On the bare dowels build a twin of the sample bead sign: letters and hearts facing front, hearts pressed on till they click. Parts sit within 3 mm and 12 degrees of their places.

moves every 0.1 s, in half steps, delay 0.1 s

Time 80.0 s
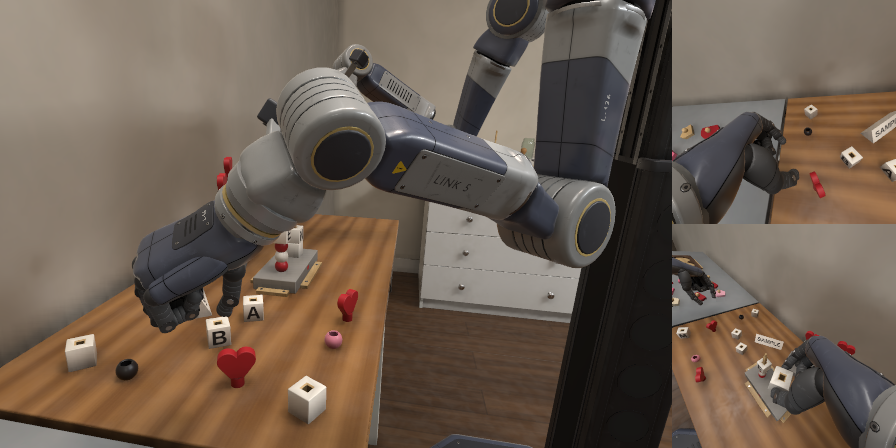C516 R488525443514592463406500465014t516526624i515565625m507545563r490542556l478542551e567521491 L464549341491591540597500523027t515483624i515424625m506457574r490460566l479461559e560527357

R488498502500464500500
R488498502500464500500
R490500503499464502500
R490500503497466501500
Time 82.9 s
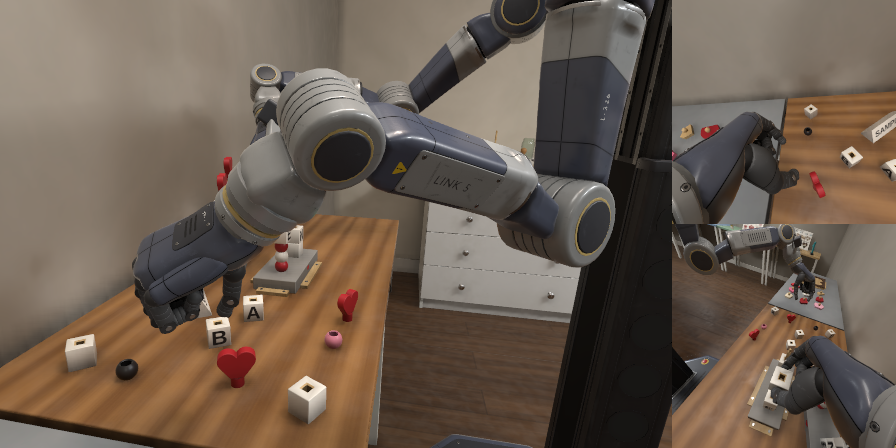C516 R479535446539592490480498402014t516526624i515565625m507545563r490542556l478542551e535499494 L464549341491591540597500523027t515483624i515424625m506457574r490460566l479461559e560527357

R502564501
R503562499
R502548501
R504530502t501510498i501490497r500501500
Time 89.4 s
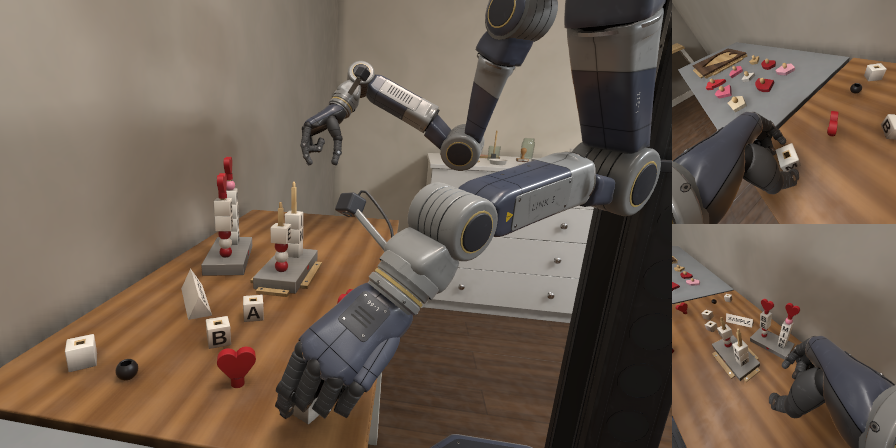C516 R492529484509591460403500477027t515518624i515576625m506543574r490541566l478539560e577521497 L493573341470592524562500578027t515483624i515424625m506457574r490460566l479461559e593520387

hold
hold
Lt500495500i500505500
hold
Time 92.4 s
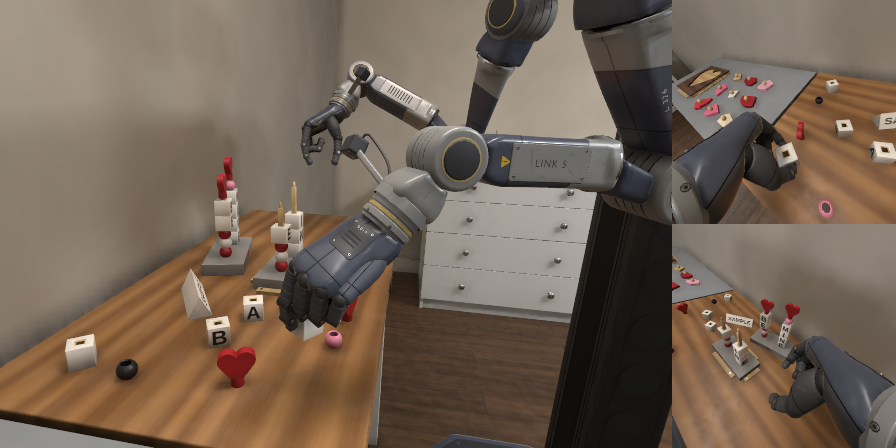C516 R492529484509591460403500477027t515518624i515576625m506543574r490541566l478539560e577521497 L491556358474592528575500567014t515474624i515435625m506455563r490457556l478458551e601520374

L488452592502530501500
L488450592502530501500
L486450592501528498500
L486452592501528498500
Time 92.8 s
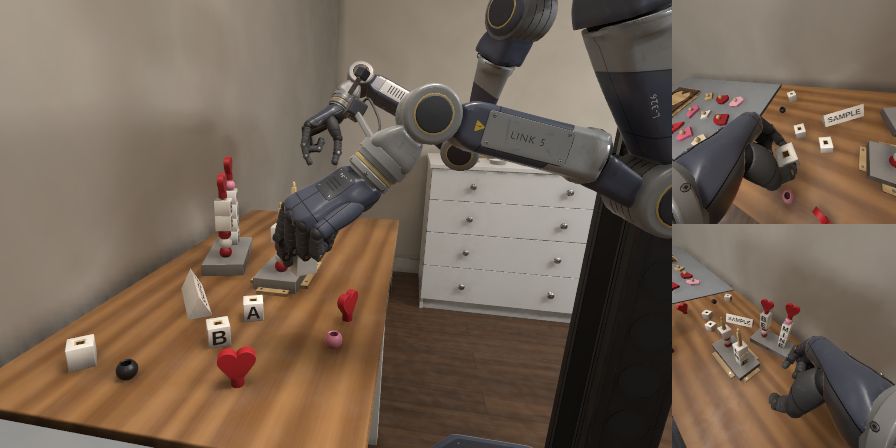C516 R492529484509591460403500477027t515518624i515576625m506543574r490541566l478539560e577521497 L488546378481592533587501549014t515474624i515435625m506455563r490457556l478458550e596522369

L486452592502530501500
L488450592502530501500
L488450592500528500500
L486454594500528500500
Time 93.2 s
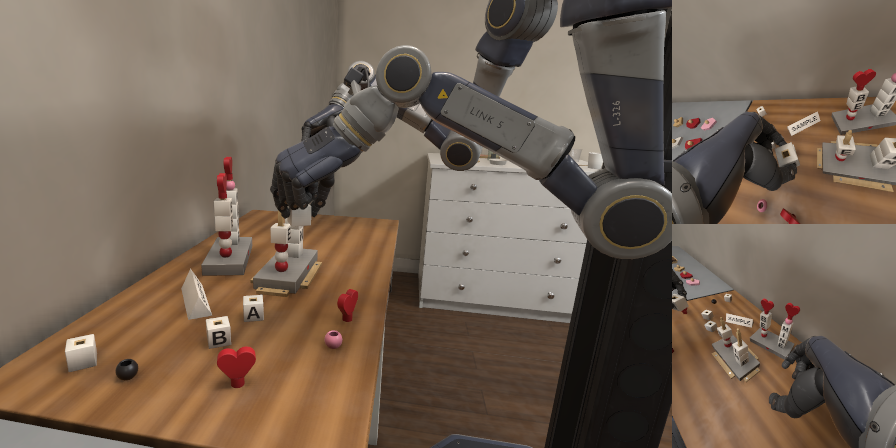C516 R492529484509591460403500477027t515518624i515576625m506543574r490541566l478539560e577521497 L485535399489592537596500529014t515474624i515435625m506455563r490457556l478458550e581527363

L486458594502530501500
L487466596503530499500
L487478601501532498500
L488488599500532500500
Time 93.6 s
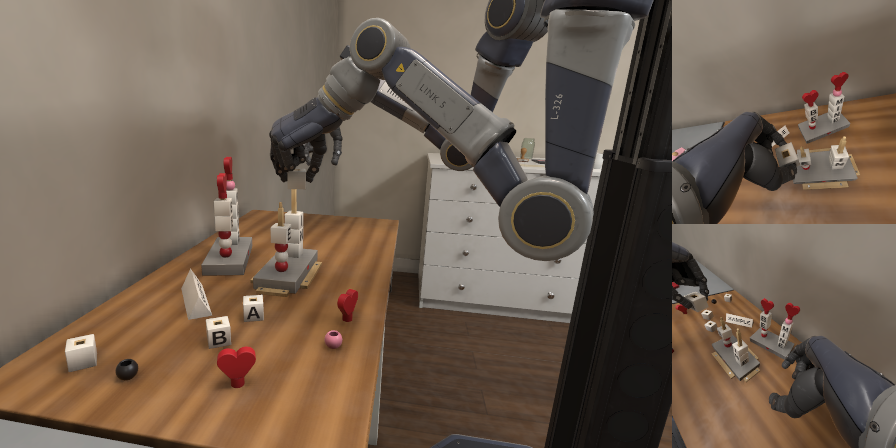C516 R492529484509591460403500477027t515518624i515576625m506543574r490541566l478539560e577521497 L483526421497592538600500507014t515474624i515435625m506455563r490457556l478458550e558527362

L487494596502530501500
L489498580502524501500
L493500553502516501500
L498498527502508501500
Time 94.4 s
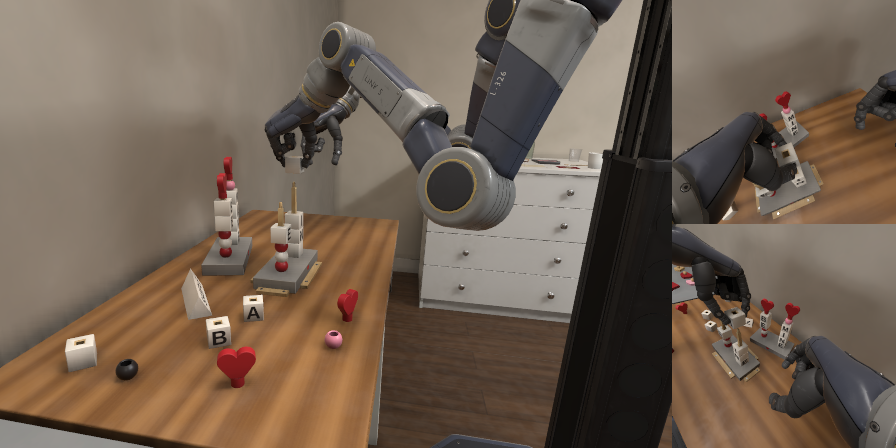C516 R492529484509591460403500477027t515518624i515576625m506543574r490541566l478539560e577521497 L480525445508592537598500481014t515474624i515435625m506455563r490457556l478458550e538522367

hold
L501502498
L501508498
L501516498501500503500
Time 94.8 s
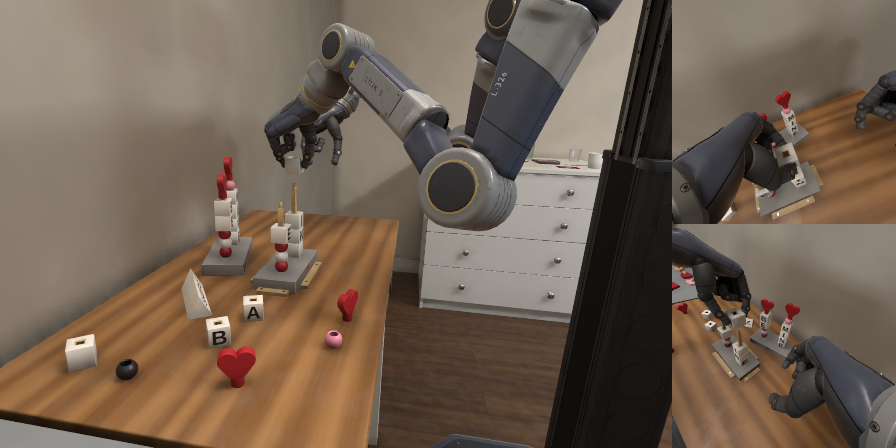C516 R492529484509591460403500477027t515518624i515576625m506543574r490541566l478539560e577521497 L479525446507592538598500481014t515474624i515435625m506455563r490457556l478458550e539522367

L501522498
L501524498
L501524498
L501530498
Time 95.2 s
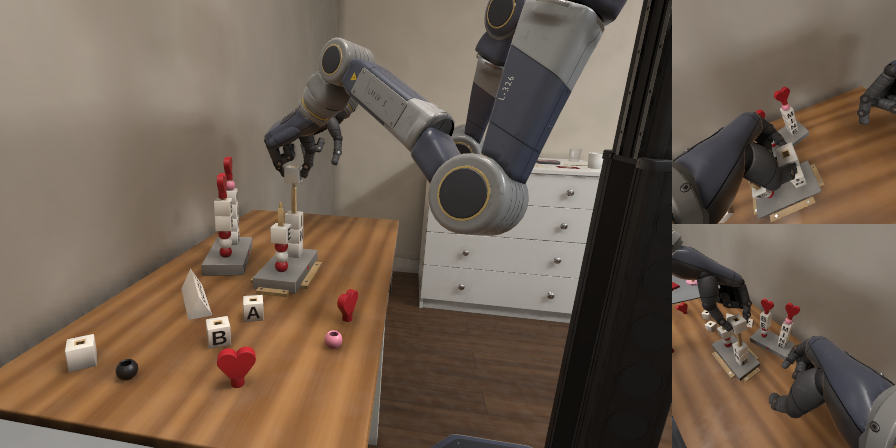C516 R492529484509591460403500477027t515518624i515576625m506543574r490541566l478539560e577521497 L479530446507592538598501481014t515474624i515435625m506455563r490457556l478458550e542524366

L501536498
L501546498
L501552498
L503544499
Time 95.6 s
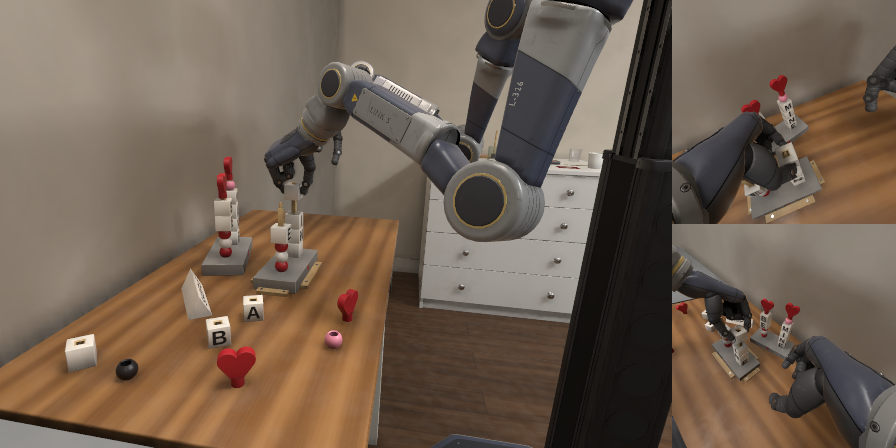C516 R492529484509591460403500477027t515518624i515576625m506543574r490541566l478539560e577521497 L479540446507592538598501481014t515475624i515435625m506455563r490457556l478458550e546525365

L503530499t501489498i501510498
L501514498t500496499i500503499
Lt500501500i500499500
Lt500502500i500498500
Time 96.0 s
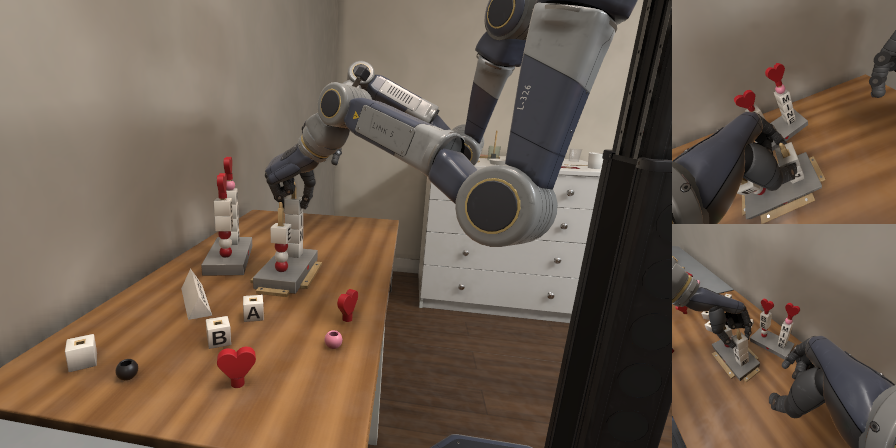C516 R492529484509591460403500477027t515518624i515576625m506543574r490541566l478539560e577521497 L479545446507592538598501481016t515475624i515433625m506455563r490457556l478458550e550526364

Lt500503500i500497500
Lt500504500i500496500
Lt500507500i500492500m500501505r500502504l500502504
Lt500505500m500500506l500501503
Lm500500506r500502507l501502505
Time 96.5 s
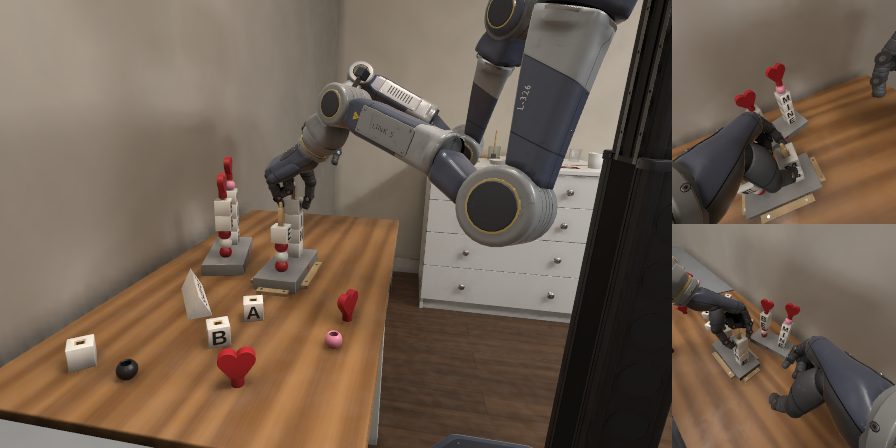C516 R492529484509591460403500477027t515518624i515576625m506543574r490541566l478539560e577521497 L479545446507592538598501481023t515480624i515428625m506456564r490457557l478459551e550526364

Lm500500506r500501504l501501502
Lr500500504l500500502
Lm500500503r500500502l500500502
Lr500500502
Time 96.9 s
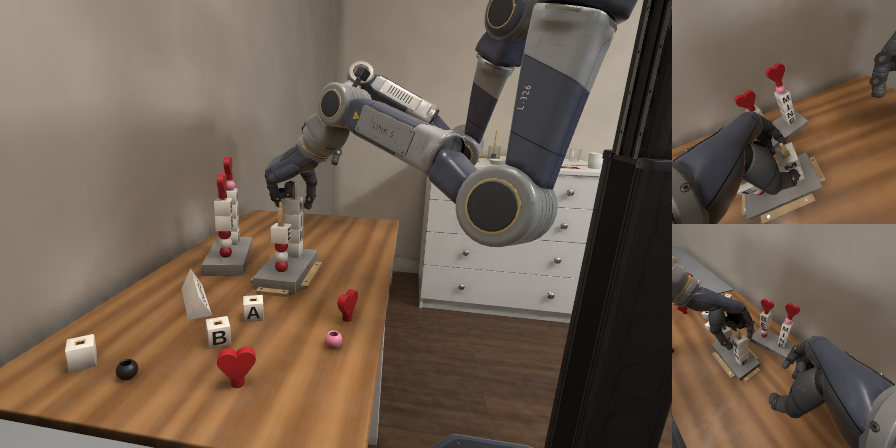C516 R492529484509591460403500477027t515518624i515576625m506543574r490541566l478539560e577521497 L479545446507592538598501481028t515483624i515424625m506456573r490459563l478460556e550526364

Lm500500501r500500502l500500502
Ll500500502
L502498496
L501490487r500501501
L498480473
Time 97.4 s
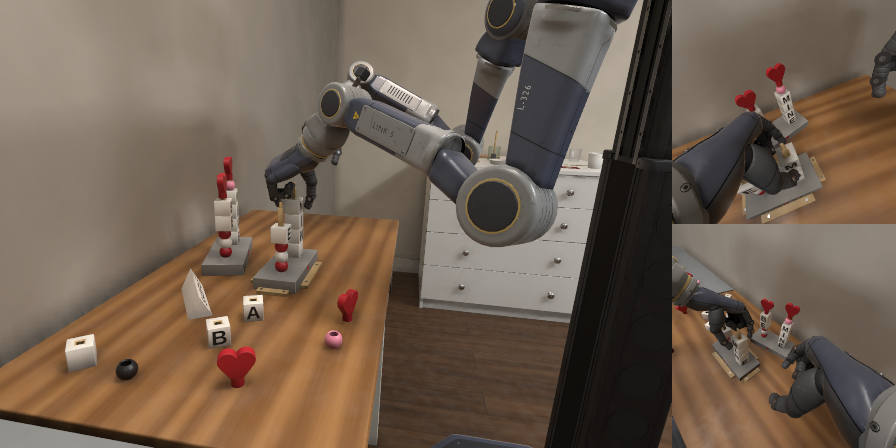C516 R492529484509591460403500477027t515518624i515576625m506543574r490541566l478539560e577521497 L479545445507592538598501481028t515483624i515424625m506456574r490459566l478460559e550526364

L493466454500504500500
L486456438500512500500
L482458428500520500500
L480466423501528498500
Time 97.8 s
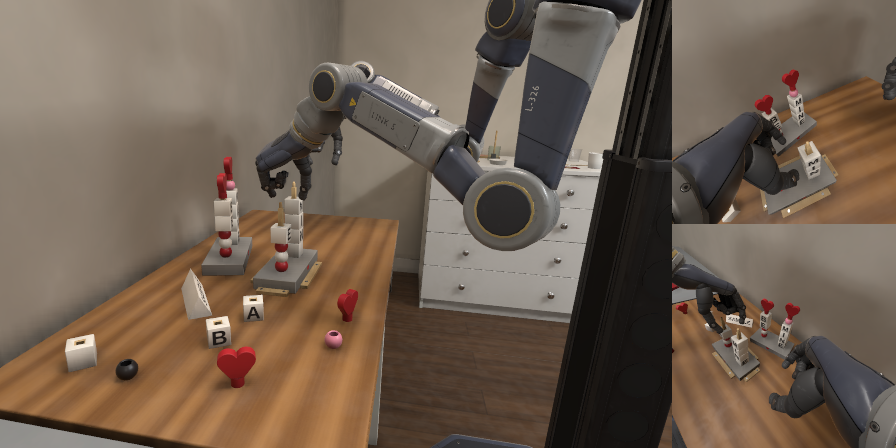C516 R492529484509591460403500477027t515518624i515576625m506543574r490541566l478539560e577521497 L476537435509592538597501475028t515483624i515424625m506456574r490460566l478460559e551526363

L480482421501534498500
L478496422500536500500
L477518424500536500500
L479536424500536500500
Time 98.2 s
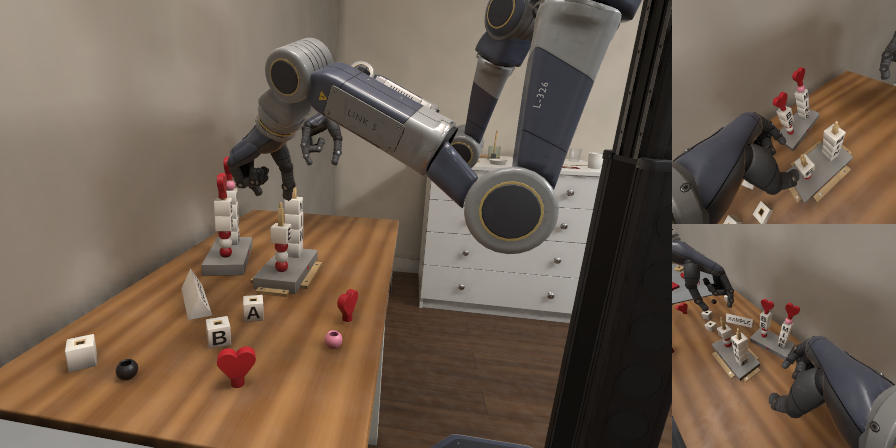C516 R492529484509591460403500477027t515518624i515576625m506543574r490541566l478539560e577521497 L472535418518592534587501452028t515483624i515424625m506456574r490460566l478460559e548525359

L480546423500536500500
L478548422500536500500
L480548423500536500500e462480467
L479548424500536500500
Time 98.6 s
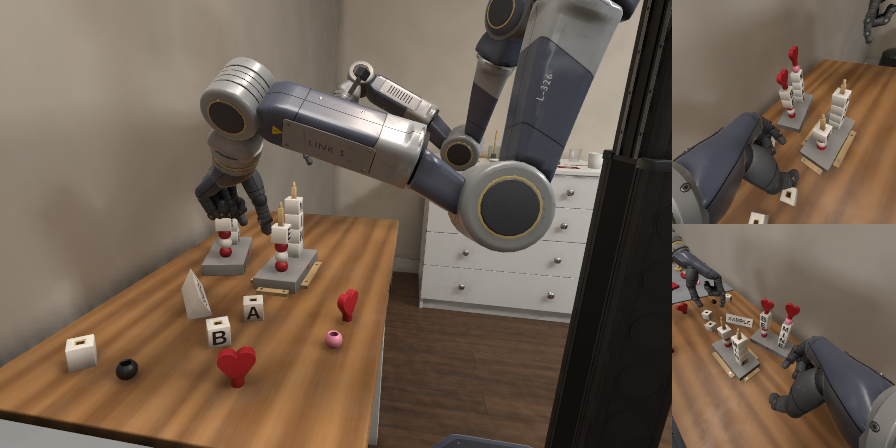C516 R492529484509591460403500477027t515518624i515576625m506543574r490541566l478539560e577521497 L467545401528592529571501430028t515483624i515424625m506456574r490460567l478460559e543523355

L479550424500536500500
L479550424498536499500
L480546427498534499500
L483542435500530500500
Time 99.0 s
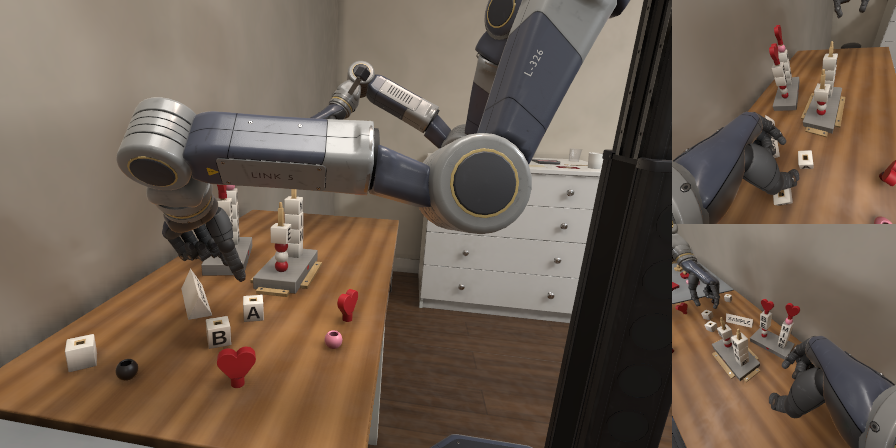C516 R492529484509591460403500477027t515518624i515576625m506543574r490541566l478539560e577521497 L462555386534592521552500415028t515483624i515424625m506456574r490460567l478460559e532517348

L489532452500522500500
L494518472498514499500
L499508487497508501500
hold
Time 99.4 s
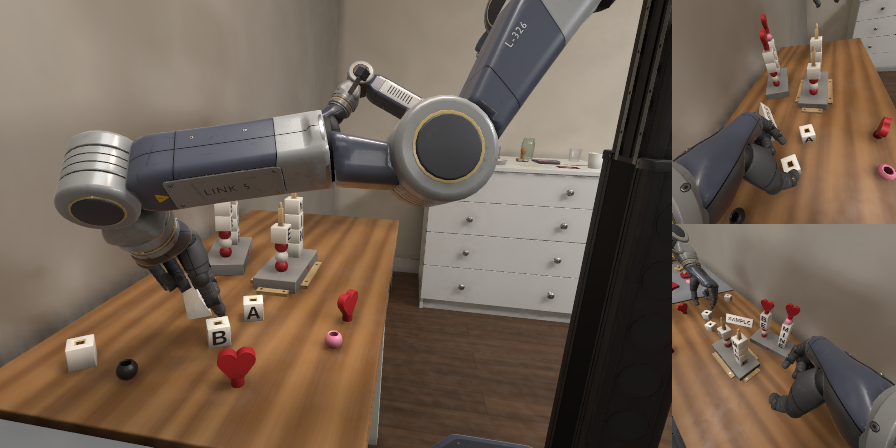C516 R492529484509591460403500477027t515518624i515576625m506543574r490541566l478539560e577521497 L459562374538591515536500407028t515483624i515424625m506456574r490460567l478460559e522509344

L503500499
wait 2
L502504501
L502512501
L502522501
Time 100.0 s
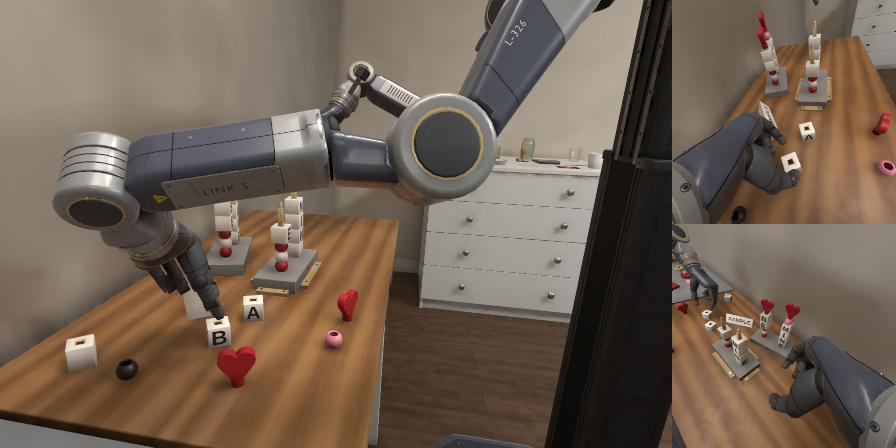C516 R492529484509591460403500477027t515518624i515576625m506543574r490541566l478539560e577521497 L459563374538592514535500406028t515483624i515424625m506456574r490460567l478460559e522509344

L502530501
L502536501
L502534501
L502524501
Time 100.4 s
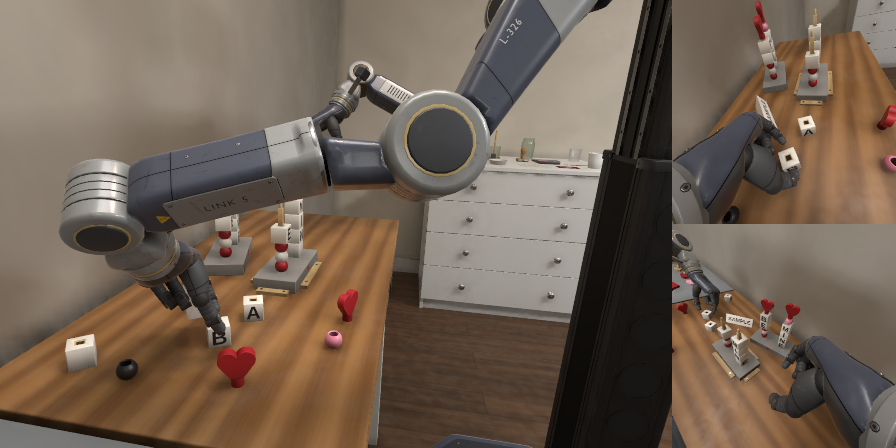C516 R492529484509591460403500477027t515518624i515576625m506543574r490541566l478539560e577521497 L459569374538591514535500406028t515483624i515424625m506456574r490460567l478460559e520508346

L503514499
L503506499
hold
hold
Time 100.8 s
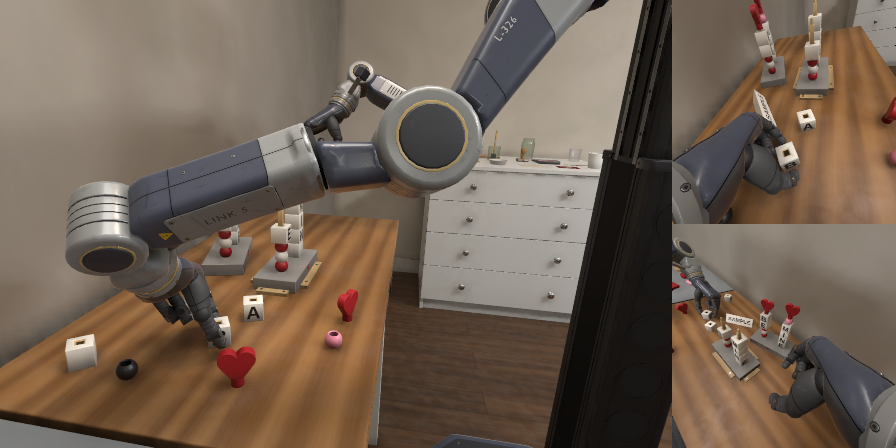C516 R492529484509591460403500477027t515518624i515576625m506543574r490541566l478539560e577521497 L459573374538591514535500406028t515483624i515424625m506456574r490460567l478460559e519508346

Lt500496500i500504500
Lt500495500i500505500
Li500505500
Lt500496500i500505500
Lt500497500i500505500
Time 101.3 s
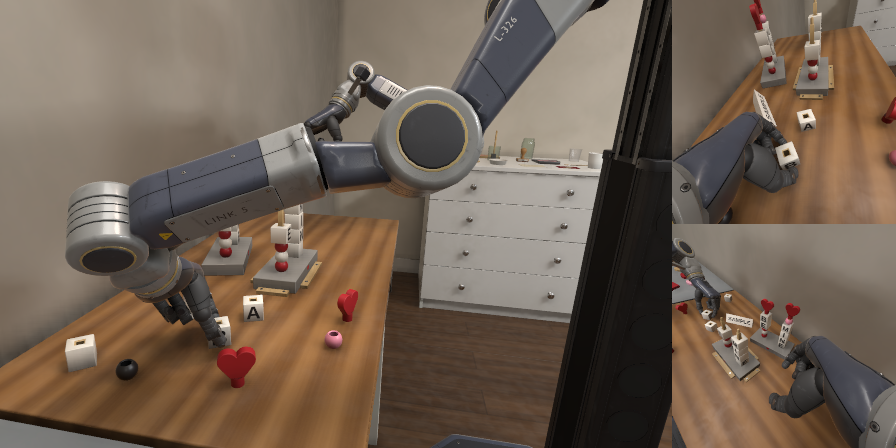C516 R492529484509591460403500477027t515518624i515576625m506543574r490541566l478539560e577521497 L459574374538592514535500406022t515479624i515428625m506456574r490460567l478460559e519508346

Lt500497500i500505500
Lt500497500i500505500
Lt500496500i500505500
Lt500498500i500503499r500500499
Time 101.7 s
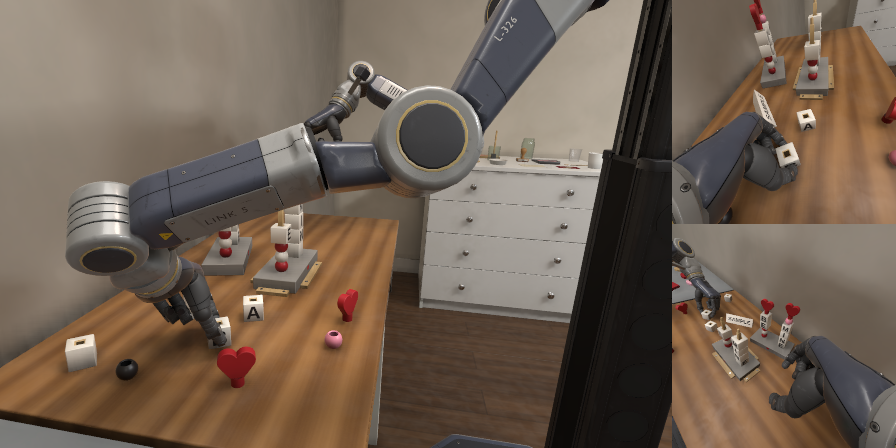C516 R492529484509591460403500477027t515518624i515576625m506543574r490541566l478539560e577521497 L459573374538592514535500406016t515476624i515433626m506456574r490460567l478460559e519508346

Lt500493498i501508497m500500498r500499498l501500499
Lt501487497i502513496m500500497r500500497l501500497
Lt501486496i502513496m500500497r500500497
Lt501486497i502513497m500500497r500500497l501500498
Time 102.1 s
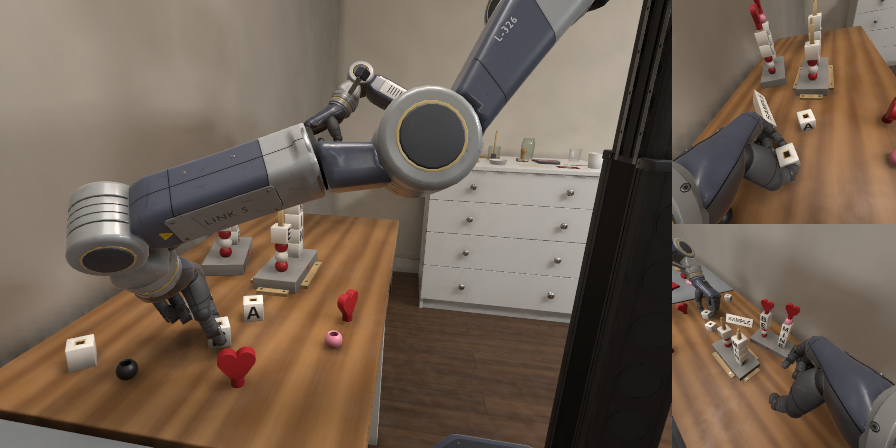C516 R492529484509591460403500477027t515518624i515576625m506543574r490541566l478539560e577521497 L459574374538592514535500406015t515475624i515435625m507456572r490460564l479460557e519508346

L502486501t501486497m500500497r500500497l501500498
L503470503502498501500m500500497r500500497l500500498
L506452511500492500500i502514496m500500497r500500497l500500498
L511438522500486500500
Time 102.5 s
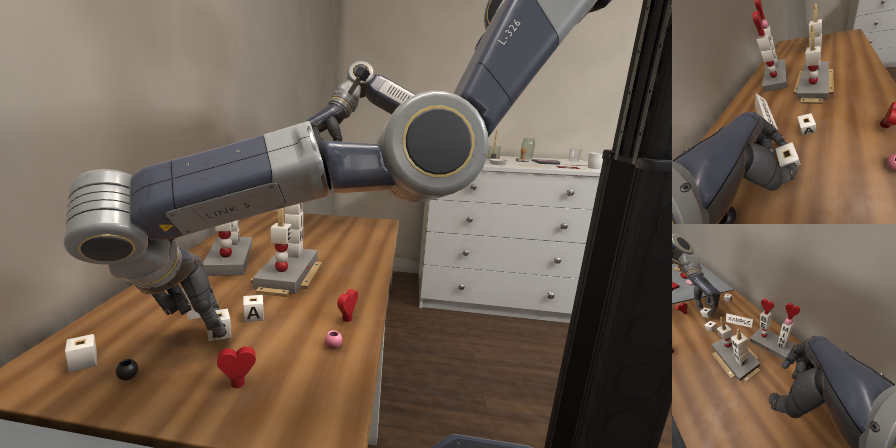C516 R492529484509591460403500477027t515518624i515576625m506543574r490541566l478539560e577521497 L459569375537592515537500407014t515475624i515435625m507456568r490460560l479460554e521509346

L516436539500478500500m500500497r500499497l500499498
L520440551500470500500
L520442556501466498500m500500497l500499498
L522442557503466499500m500499498r499499499
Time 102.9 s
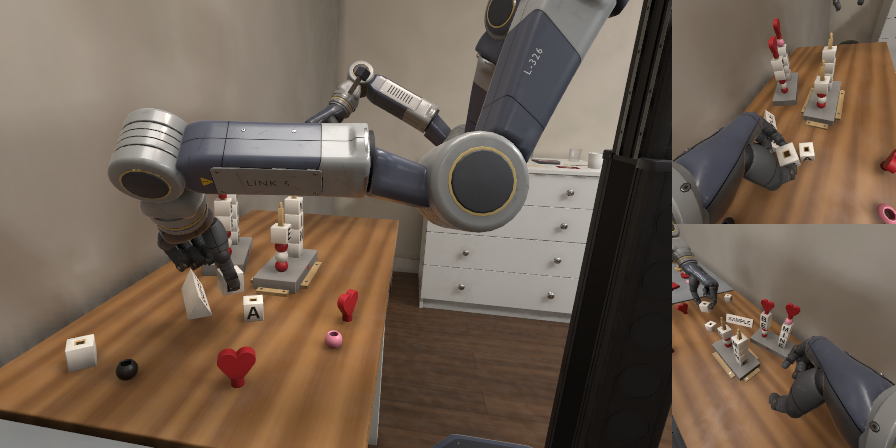C516 R492529484509591460403500477027t515518624i515576625m506543574r490541566l478539560e577521497 L462556384534592521553500415014t515475624i515435625m507456565r491459557l479459552e531516347

L522442558502466501500e543524517
L521444560500466500500
L522444558501466498500m500500499r500499499l500499499
L523444559503466499500
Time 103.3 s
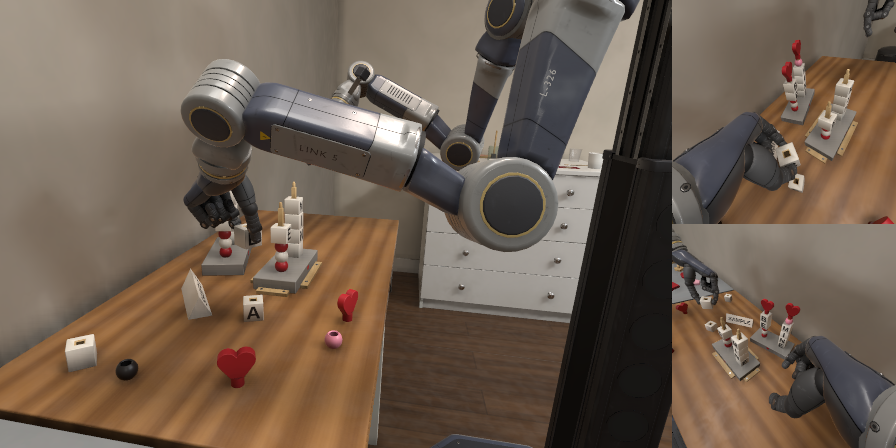C516 R492529484509591460403500477027t515518624i515576625m506543574r490541566l478539560e577521497 L467544397527592529574500432015t515475624i515435625m507455563r490459557l478459551e541522352

L523446559500464500500
L523450559500464500500
L522462558502466501500
L522476558500466500500
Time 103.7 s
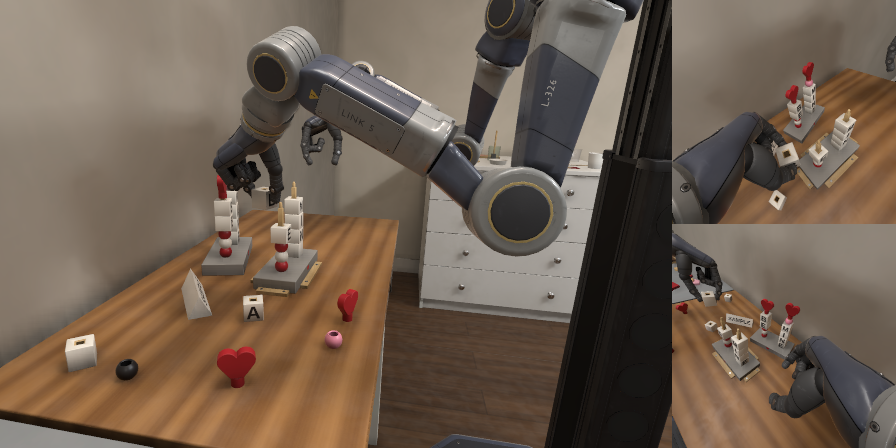C516 R492529484509591460403500477027t515518624i515576625m506543574r490541566l478539560e577521497 L471532411518592536589500454015t515475624i515435625m507455562r490458556l478458551e547525356

L520488556501468498500
L518494551501470498500
L515498536500478500500
L511498522501488503500
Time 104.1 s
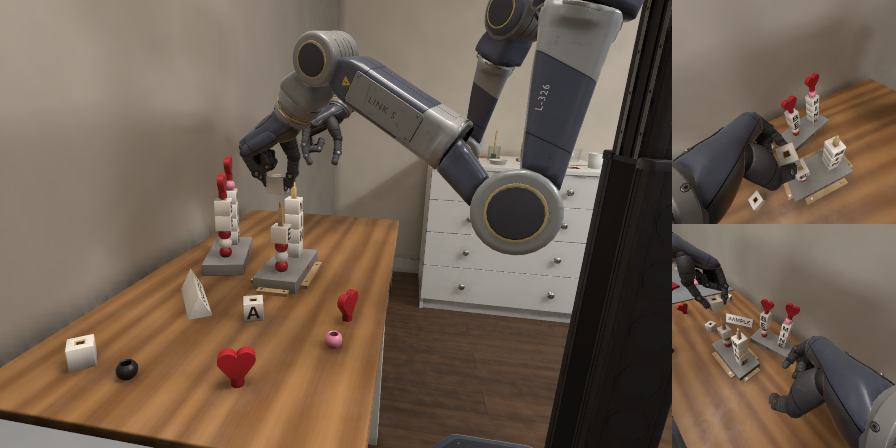C516 R492529484509591460403500477027t515518624i515576625m506543574r490541566l478539560e577521497 L475530423510592539597500476015t515475624i515435625m507455562r490458556l478458551e550526360

L507500509502494501500
L504500502
hold
L500498500500500500500
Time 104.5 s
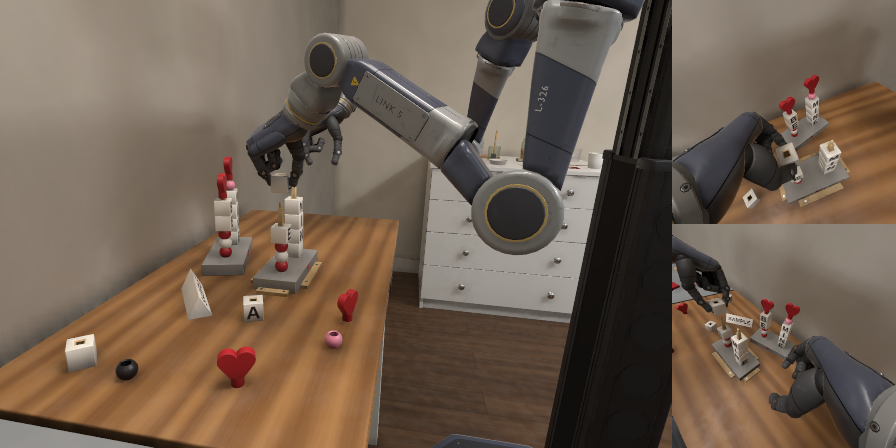C516 R492529484509591460403500477027t515518624i515576625m506543574r490541566l478539560e577521497 L476530425508591540598500480015t515475624i515435625m507455562r490458556l478458551e551526361

hold
L503500499
hold
L501502498
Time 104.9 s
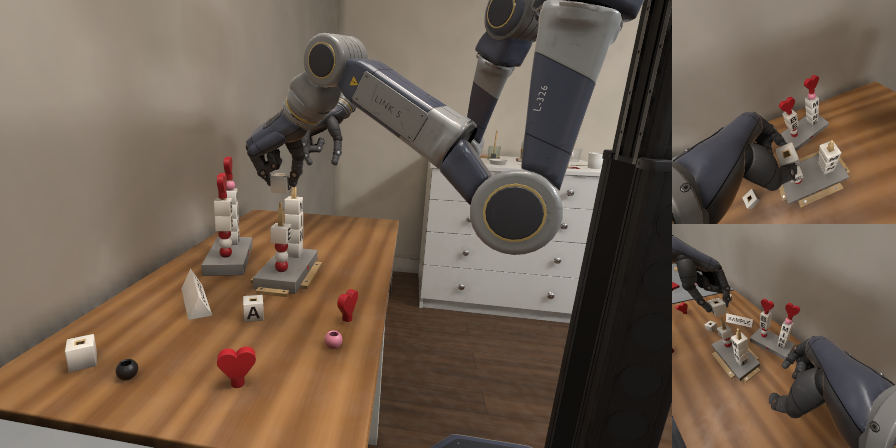C516 R492529484509591460403500477027t515518624i515576625m506543574r490541566l478539560e577521497 L475530425508591540598500480015t515475624i515435625m507455562r490458556l478458551e551526361

L501508498499498497500
L501516498
L500520500
L501524498
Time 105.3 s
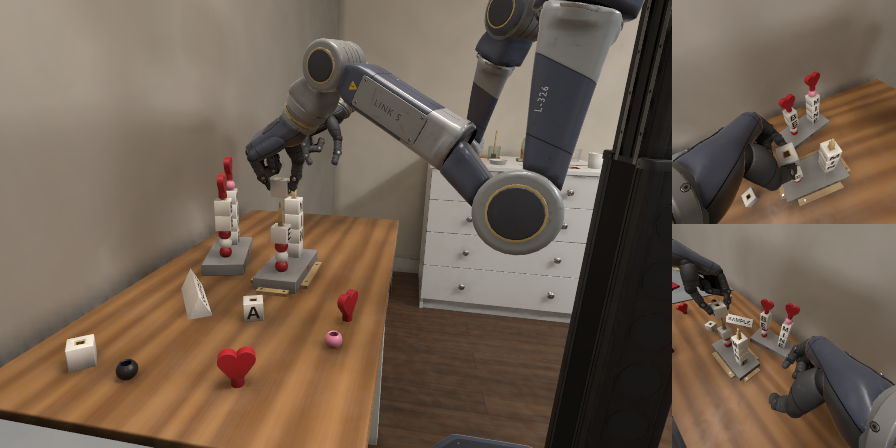C516 R492529484509591460403500477027t515518624i515576625m506543574r490541566l478539560e577521497 L475533425509592539598499481015t515475624i515435625m507455562r490458556l478458551e552526361

L501524498500500500500
L501526498
L501528498
L501530498
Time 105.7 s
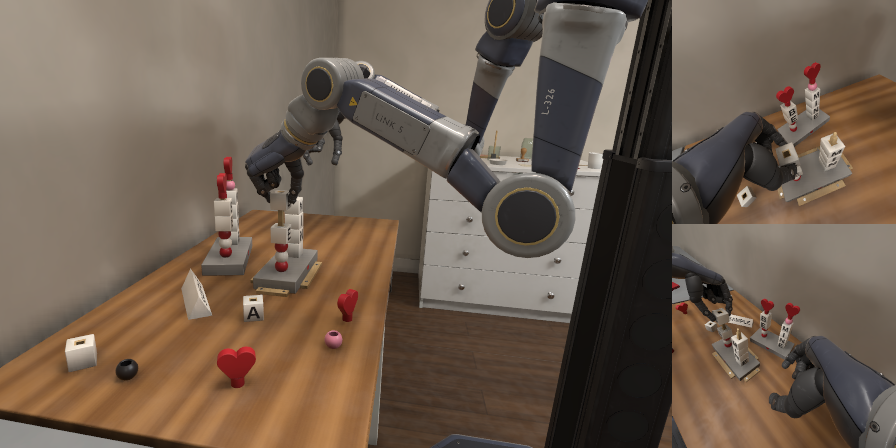C516 R492529484509591460403500477027t515518624i515576625m506543574r490541566l478539560e577521497 L475539425509592539598498481015t515475624i515435625m507455562r490458556l478458551e555527361

L503530499
L503524499
L503514499t501490498i502510497r500499500
L503506499t500497499i500504499
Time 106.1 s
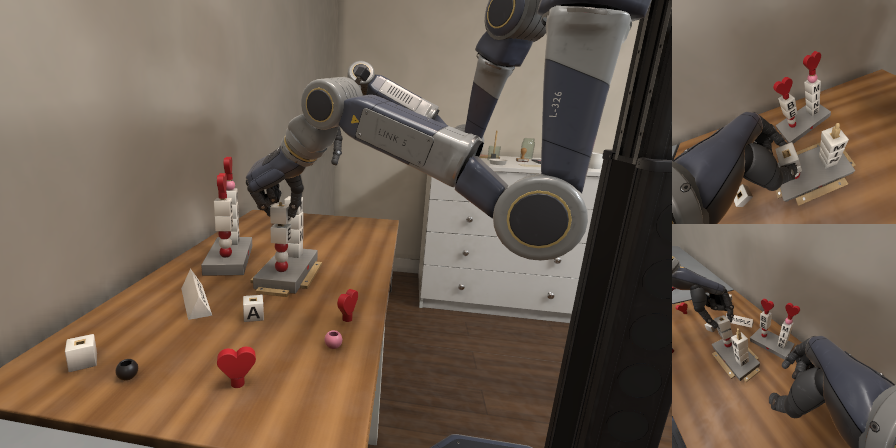C516 R492529484509591460403500477027t515518624i515576625m506543574r490541566l478539560e577521497 L475544425509592539598499481015t515475624i515435625m507455562r490458556l478458551e558527361

L501502498t500501500i500499500r500501500
Lt500502500i500498500r500501500
Lt500503500i500497500
Lt500504500i500496500
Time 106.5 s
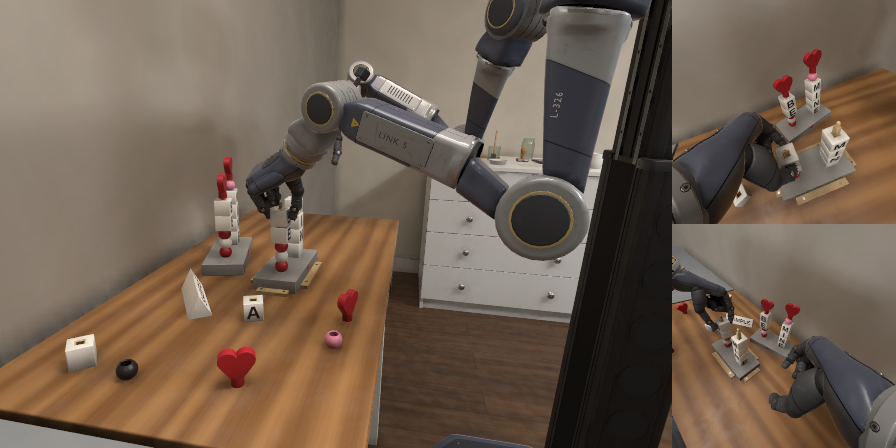C516 R492529484509591460403500477027t515518624i515576625m506543574r490541566l478539560e577521497 L475545425509592539598498481018t515477624i515433625m507455562r490458556l478458550e558527361

L503498499t500507500i500491500m500501505r500500503l500502503
Lt500504500m500501506r500501503l500501503
Lm499499507r500501507l501502506
Lm499500506l501501503
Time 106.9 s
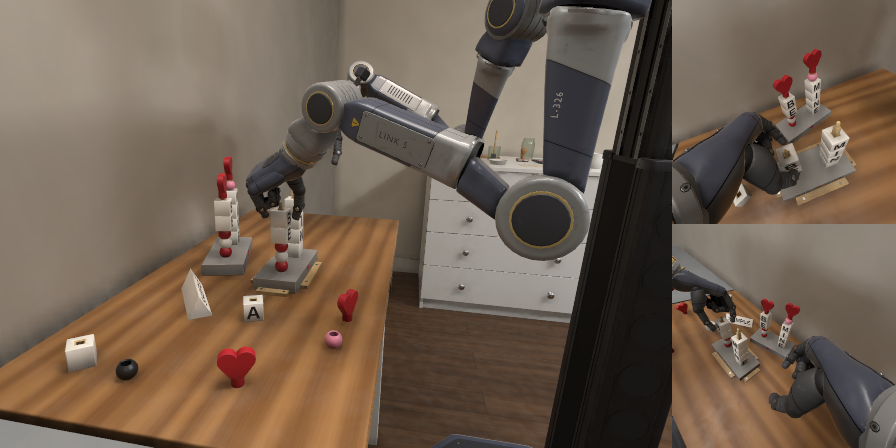C516 R492529484509591460403500477027t515518624i515576625m506543574r490541566l478539560e577521497 L475545425509592539598499481027t515483624i515424625m507456567r490459559l478459553e558527361

Lm500500505l501502503
Lm500501504r500500502l500501503
Lr500500502l500500502
Lr500500502l500500502
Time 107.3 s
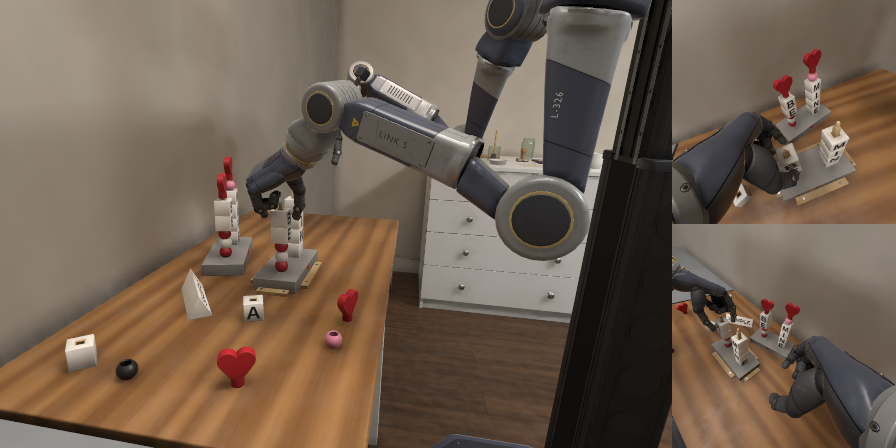C516 R492529484509591460403500477027t515518624i515576625m506543574r490541566l478539560e577521497 L475545425509592539598499481028t515483624i515423625m506456574r490460564l479462558e558527361

hold
L501496498
L503484499
L504470506
L507460525
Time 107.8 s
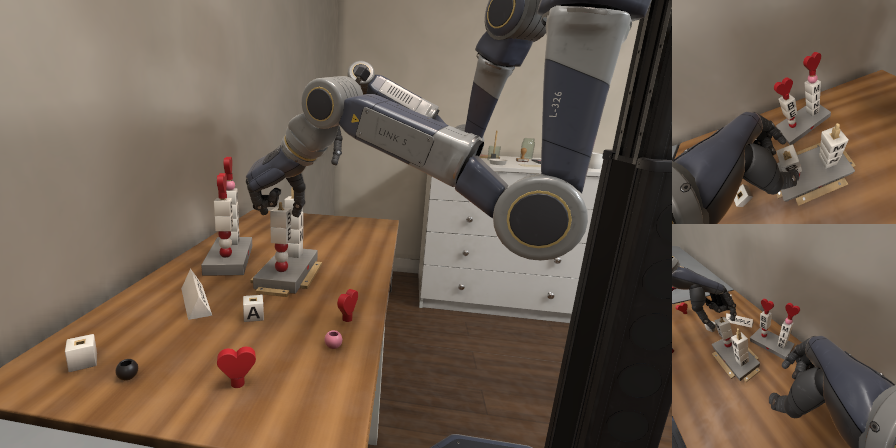C516 R492529484509591460403500477027t515518624i515576625m506543574r490541566l478539560e577521497 L475543425509592539598499481028t515483624i515423625m506457574r490459566l479462559e558527361

L512454546
L516464567
L519478581501500503500
L517488565
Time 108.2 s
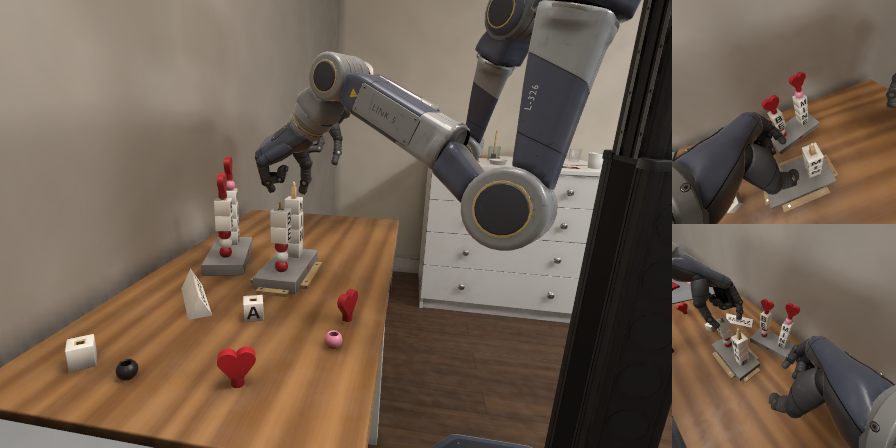C516 R492529484509591460403500477027t515518624i515576625m506543574r490541566l478539560e577521497 L477535434509592539598499481028t515483624i515423625m506457574r490459566l479462559e550526362

L511492541e474492505
L505496519
hold
L503498499502502501500
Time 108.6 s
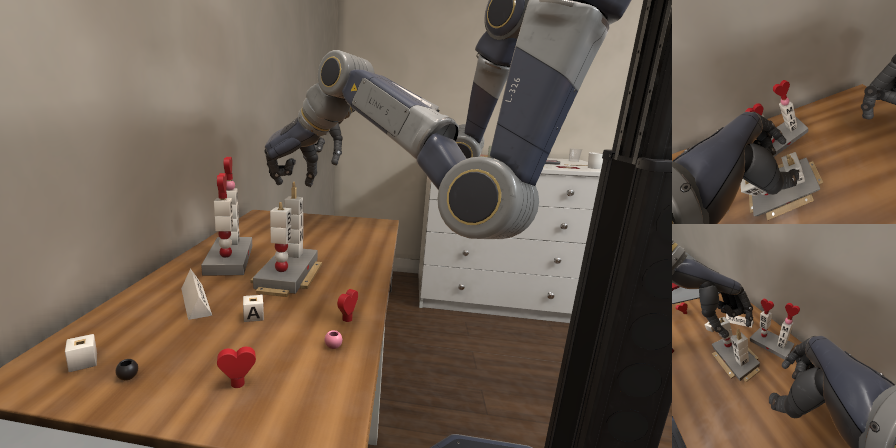C516 R492529484509591460403500477027t515518624i515576625m506543574r490541566l478539560e577521497 L479534445508592540598500481028t515483624i515423625m506457574r490459566l479462559e544524364

hold
L503500499
hold
hold
L501504498
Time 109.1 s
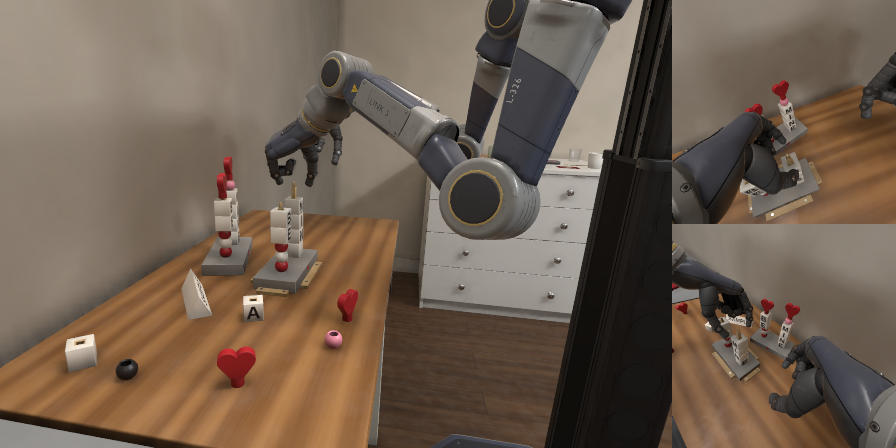C516 R492529484509591460403500477027t515518624i515576625m506543574r490541566l478539560e577521497 L480534445508591540598500481028t515483624i515423625m506457574r490459566l479462559e545524364

L501512498
L501522498
L503532499
L503536499
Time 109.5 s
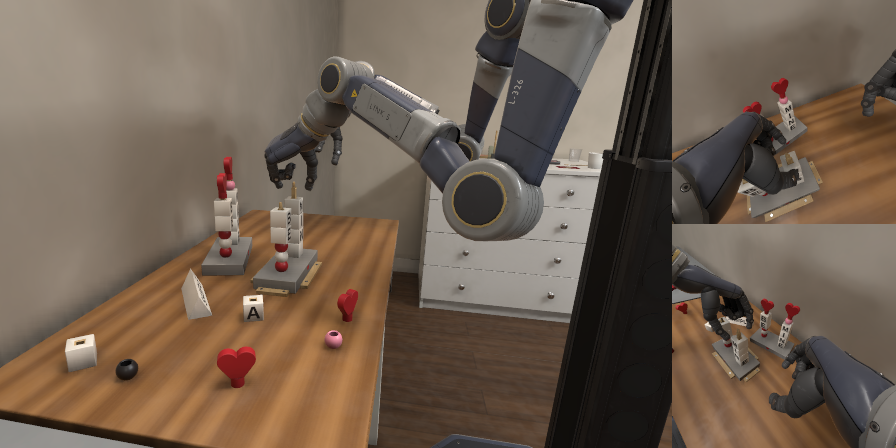C516 R492529484509591460403500477027t515518624i515576625m506543574r490541566l478539560e577521497 L479537445508591540598500481028t515483624i515423625m506457574r490459566l479462559e546525364

L503534499
L501526498
L501516498
hold
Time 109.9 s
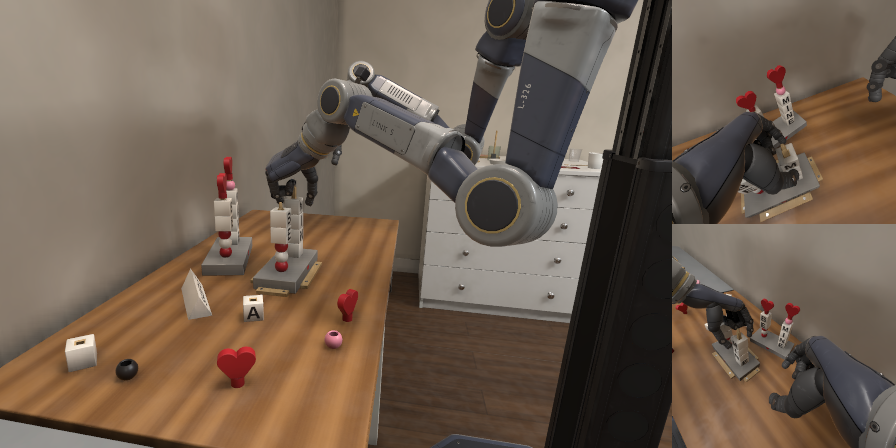C516 R492529484509591460403500477027t515518624i515576625m506543574r490541566l478539560e577521497 L479544446508591540598500480028t515483624i515423625m506457574r490459566l479462559e549526363

hold
hold
Lt500495500i500505500
hold
Li500505500
